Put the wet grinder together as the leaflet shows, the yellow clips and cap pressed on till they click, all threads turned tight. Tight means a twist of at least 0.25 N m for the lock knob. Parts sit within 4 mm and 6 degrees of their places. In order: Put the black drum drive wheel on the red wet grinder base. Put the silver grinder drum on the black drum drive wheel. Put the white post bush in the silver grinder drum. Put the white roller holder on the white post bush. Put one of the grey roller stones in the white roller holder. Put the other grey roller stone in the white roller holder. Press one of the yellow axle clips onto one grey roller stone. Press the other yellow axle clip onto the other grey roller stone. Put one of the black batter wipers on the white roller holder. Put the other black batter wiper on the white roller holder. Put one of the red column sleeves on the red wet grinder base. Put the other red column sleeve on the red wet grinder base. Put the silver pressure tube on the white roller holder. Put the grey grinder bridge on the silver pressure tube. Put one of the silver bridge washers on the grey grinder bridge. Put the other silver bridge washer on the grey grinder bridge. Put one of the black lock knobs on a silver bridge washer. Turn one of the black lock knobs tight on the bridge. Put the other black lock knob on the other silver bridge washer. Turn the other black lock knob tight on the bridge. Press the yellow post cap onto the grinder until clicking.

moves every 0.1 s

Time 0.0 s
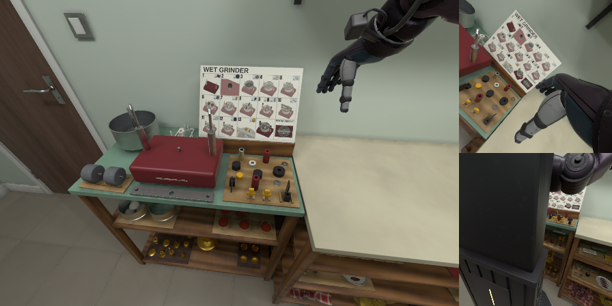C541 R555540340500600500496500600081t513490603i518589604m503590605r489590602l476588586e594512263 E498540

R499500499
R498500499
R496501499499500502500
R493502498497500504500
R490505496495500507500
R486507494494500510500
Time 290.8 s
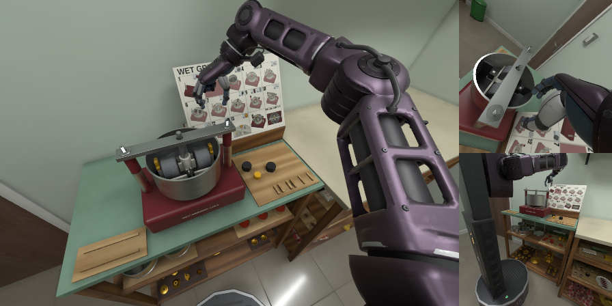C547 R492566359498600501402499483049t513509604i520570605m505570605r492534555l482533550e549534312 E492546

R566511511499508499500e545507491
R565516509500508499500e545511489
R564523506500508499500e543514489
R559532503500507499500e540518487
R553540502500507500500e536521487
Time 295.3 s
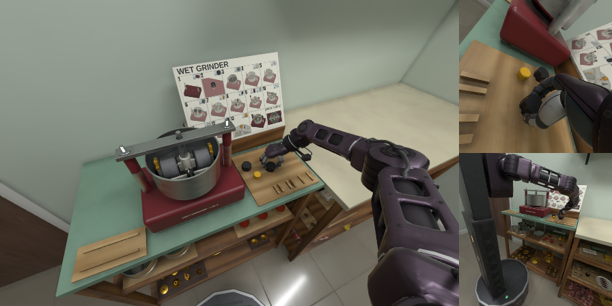C547 R542639361501600500401501513031t513517604i521561605m505561604r492533552l483533547e580571302 E492546

Rt502526492m500488496r500500498l500500498
R499495499t502525493i498487497m500489497r500500498l500500498
R499489499t502523493i498488497m500490497r500500498
R499478499t502521495m500491498r500500498l500501498
R499466499t502520495i499489498r500501498
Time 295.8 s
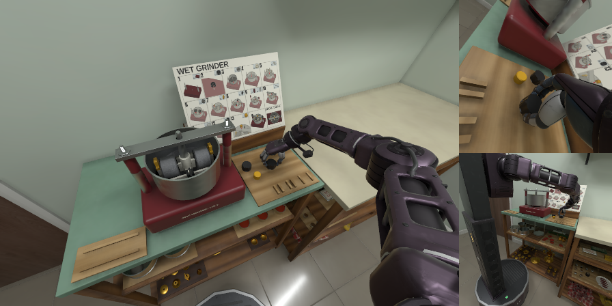C547 R541633361501600500401501513031t512517604i520561605m505561605r492533549l482534545e581569301 E492546

R499454499t502519496m500491498l500501498
R497443499t502518496i499490498m500492498e509469498
R494437498t502517496r499501499l500501499
R489436497i498491498m500493498
R483437496t501516496
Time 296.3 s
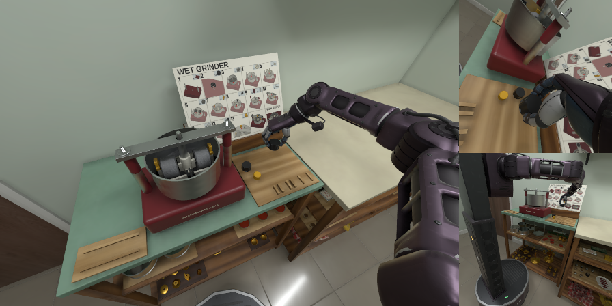C547 R539604361501600500401501513031t513517604i520561605m505561605r491535548l482535543e585555300 E492546

R476439494r500501499e496471501
R468443491t501517496e492471503
R461447489t501519495i499490497m500492497r500501499e489473503
R456452487t502520495i499489498m500491497e485475505
R453456486e482476506
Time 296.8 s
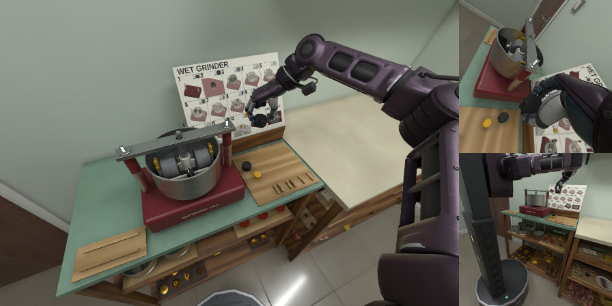C547 R521577357501600500401501513031t513517604i520561605m505561605r491536547l482535543e581541301 E492546

R453462485t502522494i499488497e480479507
R454468485e480480505
R458478485t501521494i498489497e481484505
R464487487e483489505
R474496490t502520495e489495504
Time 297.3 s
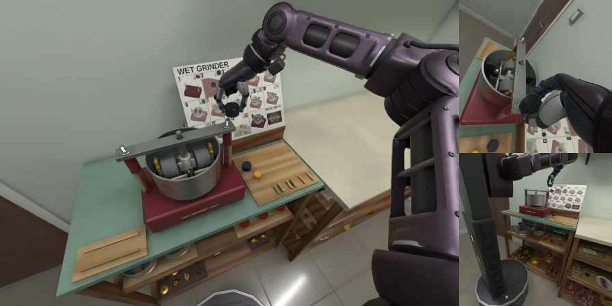C547 R500565350501600500401501513031t513517604i520561605m505561605r491536547l482535543e571532304 E492546

R485504494500500501500e495501503
R494507496e500503501
R498505498
hold
Rt501519495i499490498m500492498
hold
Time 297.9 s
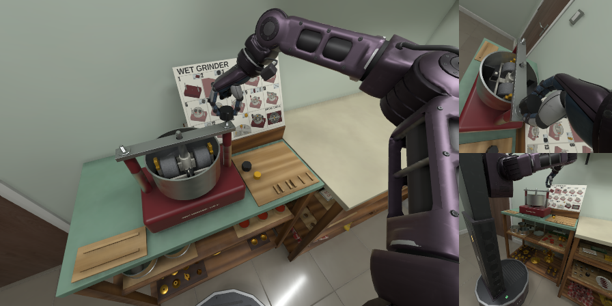C547 R498567349500600500401500513031t513517604i520561605m505561605r491536547l482535543e570532305 E492546

hold
R499502499
R500504499499500500500
R500505499
R499505499t501518496
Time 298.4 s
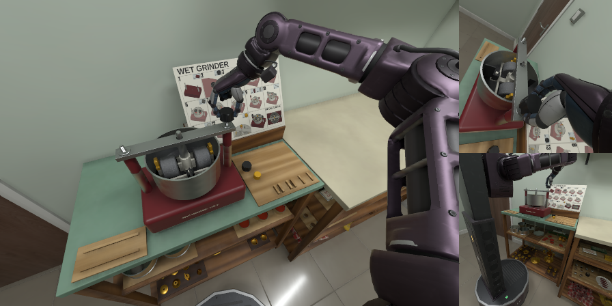C547 R498569349500600499401500513031t513517604i520561605m505561605r491536547l482535543e570533305 E492546

R499506499
R499507499
R499507499
R499507499500501500500
R499504499500510500500
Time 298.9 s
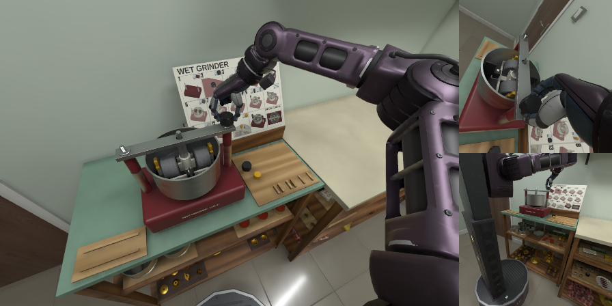C547 R498572349500600499401500513031t512517604i520561605m505561605r491536547l482535543e570535305 E492546

R499501499500520500500
R499501499500534500500e510478487
R499501499501545500500e504462482
R499500498501551500500t503517496i499491498m500493498
R499500498500552500500
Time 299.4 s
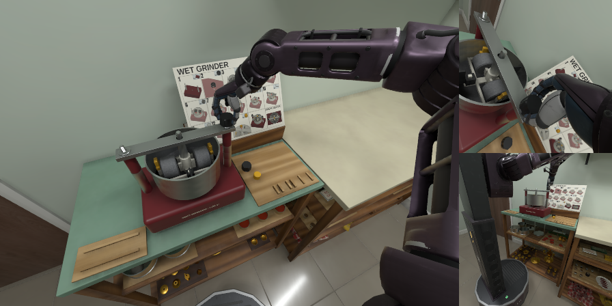C547 R498573350500600499427500568031t511517604i520561605m505561605r491536547l482535543e572521299 E492546

R499501499500552500500
R499501499500551500500t504518496e470477498
R499500499501542500500t504519495i498490498m500491497
R499500499501524500500e485497503
hold
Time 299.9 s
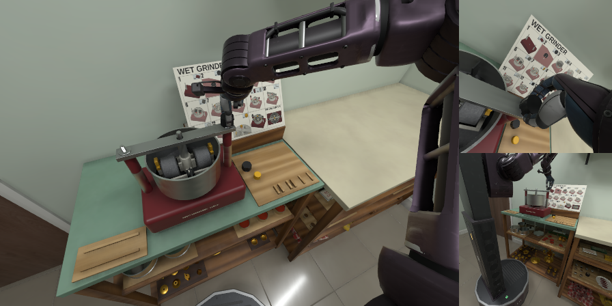C547 R499573349499600500491500600031t512517604i520561605m505561605r491536547l482535543e561511297 E492546

Rt504520494i498489497
Rt504520495
Rt502516496i499491498m500493498
R498502499500500499500t501506499i500497499m500497499
R497503499500499499500t500499500i500501500m500501500
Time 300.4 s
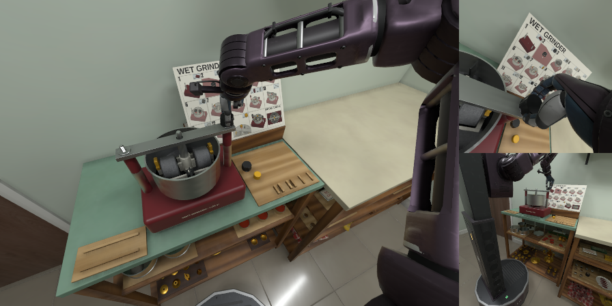C547 R498573349500600500492500600032t513517604i520561605m505561605r491536547l482535543e560511298 E492546

R497503499500491499500t500497500i500503500m500503500
R498503499500481499500t500495500i500505500m500505500
R499501499500466500500t500485500i500515500m500515500r500498502l500499501
R500499499500454500500t500487500i500513500m500515500r500498505l500498504
R500499499500447500500t500492500m500509500r500499504l500499503
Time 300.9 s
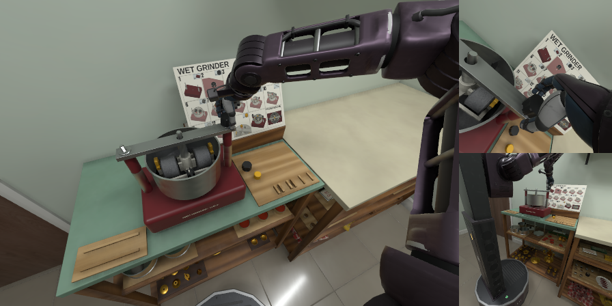C547 R498574349501600500451501587059t512504604i520575606m505575606r492534549l482534544e569518299 E492546

R499499500500445500500m500502500r500500503l501498503e522549514
R492499501500445500500m500499500r500500502l501499503
R484500502499446501500
R479499496499460501500r500500502
R480499487500481501500l500500501
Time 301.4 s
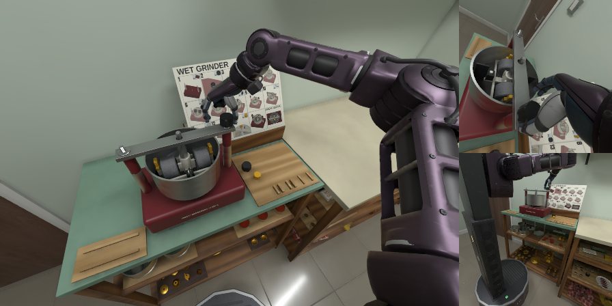C547 R493574349501600499401501517067t513498604i520577605m505577605r492534553l482532548e568537307 E492546

R480499486r500500502l500500501
R475499493t500508501r500500502
R475500506t498509501
R482500517t495510501l500500501
R496501523t493508500
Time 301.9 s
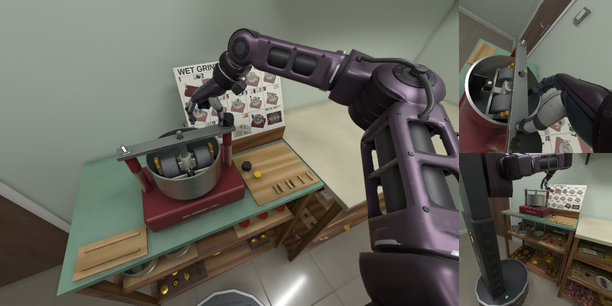C547 R484573349500600500401500513061t519504605i520577605m505577605r492534555l482532550e561537311 E492546

R509501523t491503500
R518502516t491499499
R524502506t493494499e514501496
R523502493t497491499e521498493
R517500481t502489500
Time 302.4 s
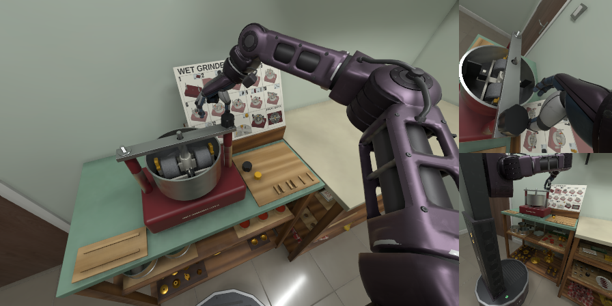C547 R491573354500600500401500513055t505510604i520577605m505577605r492534555l482532550e563538309 E492546

R505500475t505489500
R492499475t509493501
R481499482t512499501
R474499492t513504502
R474500505t507508501
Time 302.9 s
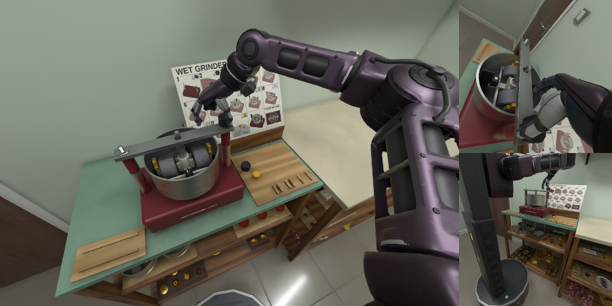C547 R487573346500600500401500513071t516494604i520577605m505577605r492534555l482532550e564537309 E492546

R482500517t500509501
R496500523t497509501
R509501523t495506501
R518501516t493501500e504501499
R524502506t491494500
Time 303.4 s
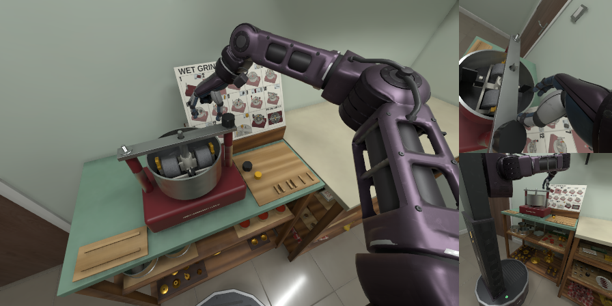C547 R486573354500600500401500513050t520514605i520577605m505577605r492534555l482532550e560538311 E492546

R524502494t490488499
R521503482t494481499
R510501475t502478499
R496499472500500500500t508483499
R482498480t512493500
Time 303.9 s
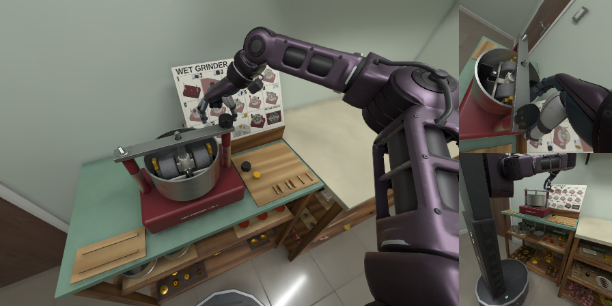C547 R492574348500600500401500512069t504495602i520577605m505577605r492534555l482532550e566537307 E492546

R474499492t511499501
R476500507t509504502e480496506
R483500517t502508502
R495500522t497509501
R507501524t491509501
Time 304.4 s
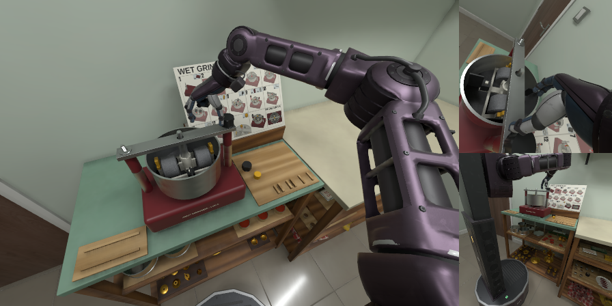C547 R484573351500600499401500513067t528498603i520577605m505577605r492534555l482532550e560537311 E492546

R517502519t485506501
R525503509t482498500
R526504496t485489500
R522504484t489481499
R510502475t499477500
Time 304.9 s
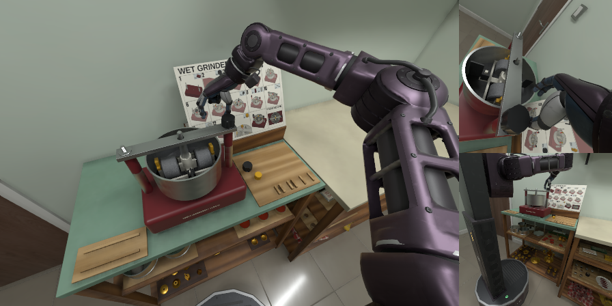C547 R492573352500600500401500512053t501511603i520577605m505577605r492534555l482532550e565538308 E492546

R496500472t505482499e512495494
R492499476t510491500e508493495
R496499481t513499501
R509500497t511504502
R523501515t506507502
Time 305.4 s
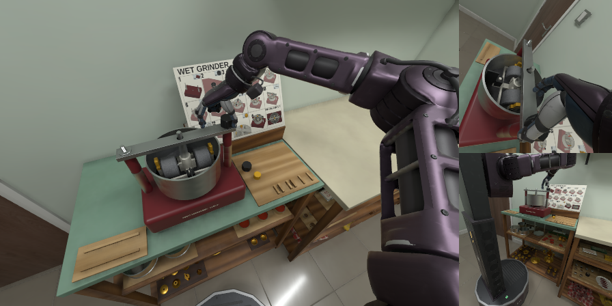C547 R493574344500600500401500512070t512494603i520577605m505577605r492534555l482532550e570537307 E492546

R522501518t501507502
R510500509t499506501
hold
R497499498
hold
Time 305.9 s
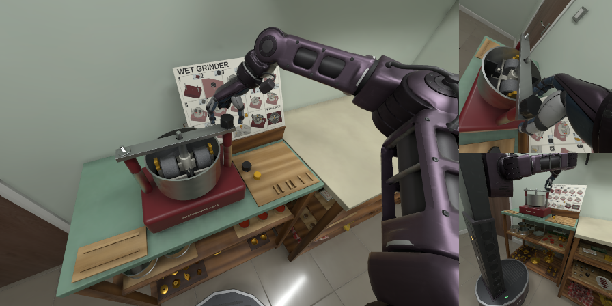C547 R498574349500600500401500513063t513502605i520577605m505577605r492534555l482532550e571538306 E492546

hold
hold
R500500499
hold
R499500499
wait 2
Rt500502500i500498500m500498500
Rt500505500i500495500m500495500
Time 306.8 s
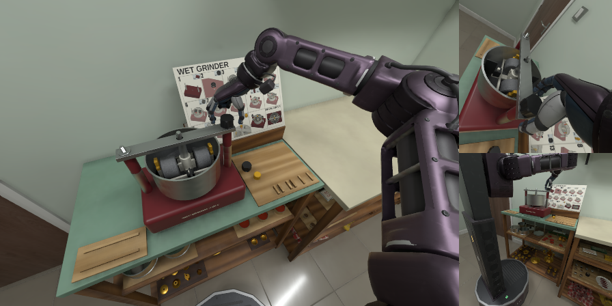C547 R498574349500600500401500513062t513502605i520577605m505577605r492534555l482532550e571539306 E492546

hold
Rt500505500i500495500m500495500
Rt499504500i500495500m500495500
Rt499504500i500495500m500495500
Rt500504500i500495500m500495500
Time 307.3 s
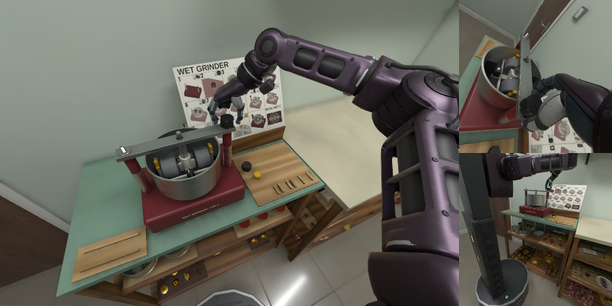C547 R498574349500600500401500513047t512509605i520568605m505569605r492534555l482532550e571539306 E492546

Rt500504500i500495500m500495500
Rt500504500i500495500m500495500
Rt500504500i500495500m500495500
Rt500504500i500495500m500495500
Rt500504500i499500500m500499500
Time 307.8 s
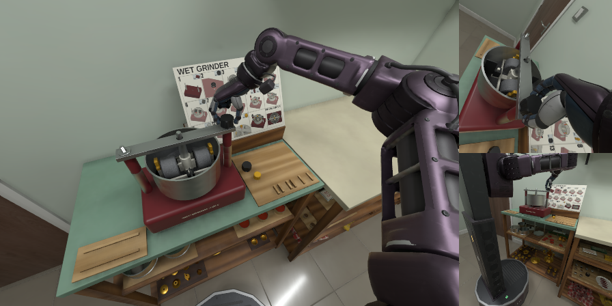C547 R498574349500600500401500513035t513514605i520562606m505562606r492534555l482532550e571539306 E492546

Rt500502500i499498500m500498500
Rt501517496i499491498m500491497r500500499l501501499
Rt503530491i499483496m499484494r500500497l501500498
Rt504536486i498479494m499480492l501500498
Ri498480494l501500498
R500499499500504500500t504537485i498479494m500480492r500500498l501500498
R500499499501510500500r500500498l500500498
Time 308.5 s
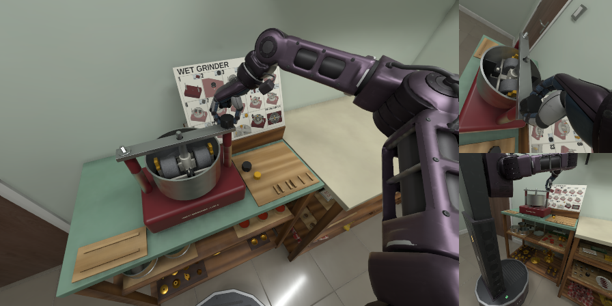C547 R498574349500600500401500516031t513517604i521561605m506561605r492534552l483533547e571538306 E492546

R499499498501520500500r500500498l500500498
R500499498500529500500e509482490
R500499499500535500500t507537484m497479491r500500498l500500498
R500499499500537500500
R500499499500537500500
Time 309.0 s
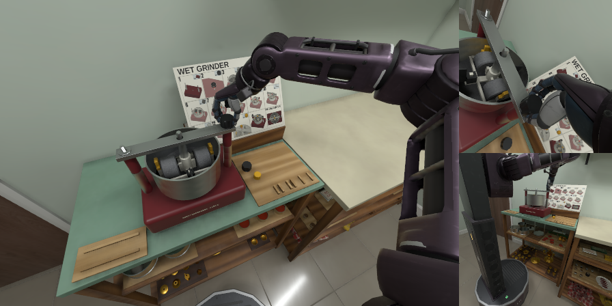C547 R498574349500600500423500564028t508519604i523559605m504560605r492533549l482533544e574530302 E492546

R499499499500537500500t511536485r500501498l500501499
R499499499500537500500e486476496
R499498499501537500500t513535485i494480493
R499498499501528500500t515536485m500481492r500501499l500501499
hold
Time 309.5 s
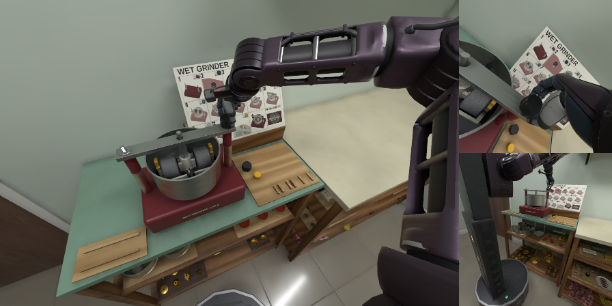C547 R498574349500600501468499595027t505519604i521559605m505559605r492535547l482534543e568520300 E492546

Rt517536484
hold
hold
Rt518537483r499501500l500501500
hold
R498497498t519537483
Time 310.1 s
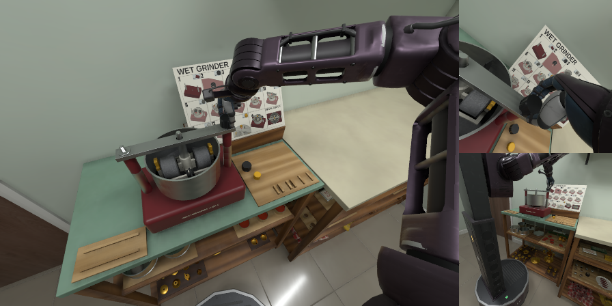C547 R498574349500600501468499595028t506519604i521559605m505559605r491536547l481535543e568520300 E492546

R497497497
hold
Rt520537482i496479492
hold
hold
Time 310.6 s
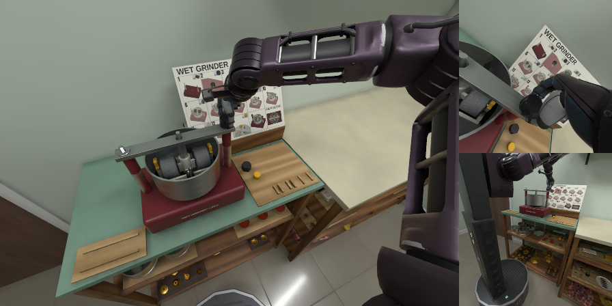C547 R498574349500600501468499595028t508519604i520560605m504559605r491536547l481535543e567520300 E492546

R498499498500500500500
hold
hold
hold
R497498498500498500500t513529490i497483495m500486495
R497497497500495500500t506510499i499494499m500495499
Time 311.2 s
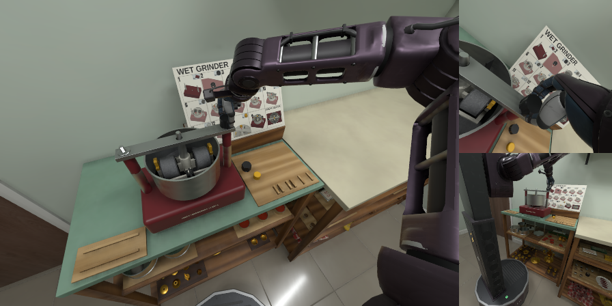C547 R498574349500600501466499594028t508518604i520560605m504559605r491536547l481535543e568521300 E492546

R497497497500495500500t500499500i500501500m500501500
R497497497500496500500t500497500i500503500m500503500
R497497497500496500500t501496500i500505500m500505500
R498498498t503488499i500513499m501512499r500500501l501498502
R499499499t504491500i500508500m501513499r500498505l500499502
